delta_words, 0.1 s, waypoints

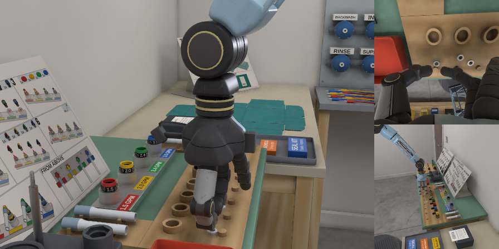R 43 346 652, 0 100 -1, 31 1 95, 17, tips 0 -21 158, 30 123 159, 0 19 160, -30 125 157. Camera 375, 0 28 96, 100 0 0

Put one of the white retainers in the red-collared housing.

R left 2 down 14 away 2 tipaway 0 open 1t500500500i500503497m500500501r500500501
